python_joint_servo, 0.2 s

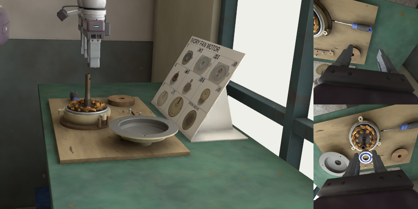R joints -31 32 18 105 0 25 31, 384 7 1016, 0 1 -100, 0 100 1, 36. L joints 10 25 29 105 -1 21 -9, 397 252 1004, -1 0 -100, -1 100 0, 70. Torso joints 838. Base. Camera 199 -1208 1238, 29 92 -27, 96 -29 6
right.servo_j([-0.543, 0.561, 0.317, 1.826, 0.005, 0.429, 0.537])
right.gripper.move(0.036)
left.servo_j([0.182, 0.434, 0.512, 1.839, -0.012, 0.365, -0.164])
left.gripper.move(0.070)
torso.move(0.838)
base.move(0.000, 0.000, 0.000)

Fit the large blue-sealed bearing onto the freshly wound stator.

right.servo_j([-0.550, 0.553, 0.340, 1.856, 0.005, 0.384, 0.544])
right.gripper.move(0.026)
